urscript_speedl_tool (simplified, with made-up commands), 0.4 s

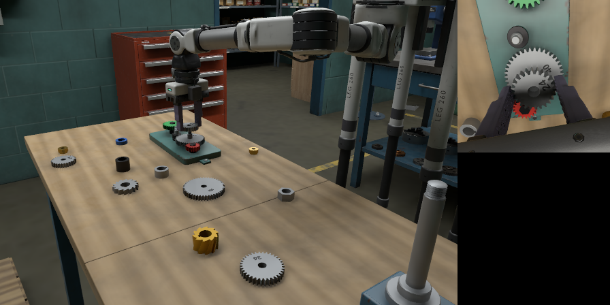R -111 336 1041, 1 100 -1, 76 0 65, 51. Base. Camera 416, 0 38 93, 100 0 0

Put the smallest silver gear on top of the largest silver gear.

speedl(in_tool([-0.001, 0.002, 0.009, 0.00, 0.00, 0.00]), a=5)
rq_move(160)
set_base([0.000, 0.000, 0.000])
